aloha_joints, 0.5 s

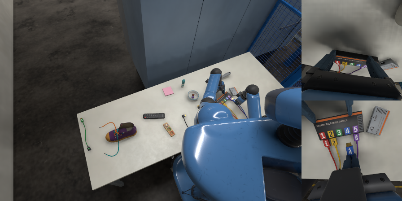R joints -14 14 102 0 -109 -36, 521 -106 67, 12 3 -99, 77 -64 7, 6. L joints -11 41 47 26 -101 -116, 582 19 31, -31 -37 -88, 77 -64 0, 94. Torso joints 713. Base. Camera -217 385 1250, 47 13 -87, 19 -98 -4
[-0.196, 0.713, 0.818, 0.446, -1.764, -2.032, 1.00, -0.245, 0.247, 1.773, 0.001, -1.899, -0.633, 0.06, 0.713, 0.000, 0.000, 0.000]

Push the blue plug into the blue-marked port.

[-0.205, 0.717, 0.767, 0.440, -1.723, -2.042, 1.00, -0.248, 0.305, 1.577, 0.007, -1.885, -0.627, 0.00, 0.712, 0.000, 0.000, 0.000]
